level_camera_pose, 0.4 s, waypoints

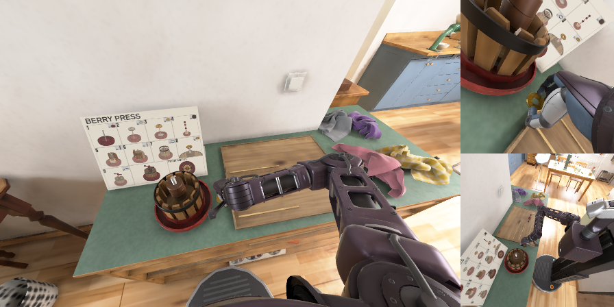R -35 524 262, 0 100 0, -48 0 88, 17, tips 14 18 91, 14 59 92, 5 37 56, -8 34 50, -18 34 45. Base. Camera 1384, 0 74 68, 100 0 0
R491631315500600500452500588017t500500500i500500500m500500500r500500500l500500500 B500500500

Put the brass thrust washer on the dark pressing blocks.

R477600315500600500452500588003t500502499i501496499
